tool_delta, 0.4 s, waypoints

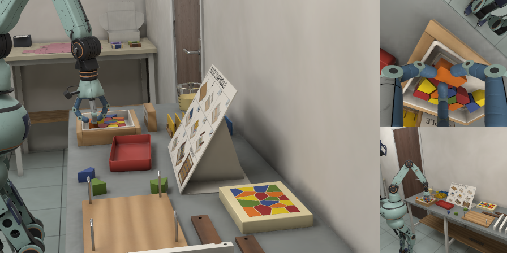R -341 523 2027, 1 100 4, -26 -3 96, 26, tips 0 -21 131, 20 9 133, -19 9 133. Base. Camera 586, -1 26 97, 100 3 0

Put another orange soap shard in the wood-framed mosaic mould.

R498500511500500500485t500501499i494498497m505498497 B500500500
